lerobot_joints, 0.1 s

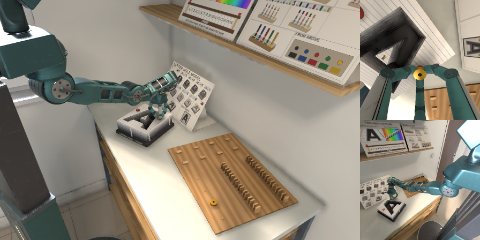R joints 2 58 34 38 -105 75, 626 46 948, 0 0 -100, 33 -95 0, 21, tips 0 -19 152, 16 9 152, -16 10 152. Torso joints 724. Base. Camera -273 -758 1713, 67 49 -55, 60 -80 1
{"j1.pos": 2.2, "j2.pos": 57.5, "j3.pos": 34.3, "j4.pos": 38.4, "j5.pos": -105.0, "j6.pos": 74.7, "grip.pos": 15, "thumb_x.pos": 0.0, "thumb_y.pos": -19.1, "thumb_z.pos": 151.9, "index_x.pos": 16.4, "index_y.pos": 9.5, "index_z.pos": 151.6, "middle_x.pos": -16.5, "middle_y.pos": 9.5, "middle_z.pos": 151.9, "t1.pos": 724.2, "forward.pos": 0.0, "left.pos": 0.0, "turn_left.pos": 0.0}

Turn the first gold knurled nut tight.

{"j1.pos": 2.3, "j2.pos": 55.8, "j3.pos": 38.3, "j4.pos": 39.4, "j5.pos": -104.5, "j6.pos": 79.0, "grip.pos": 4, "thumb_x.pos": 0.0, "thumb_y.pos": 4.7, "thumb_z.pos": 138.7, "index_x.pos": -11.5, "index_y.pos": -6.7, "index_z.pos": 131.7, "middle_x.pos": 13.1, "middle_y.pos": -7.5, "middle_z.pos": 130.8, "t1.pos": 724.1, "forward.pos": 0.1, "left.pos": 0.0, "turn_left.pos": 0.0}
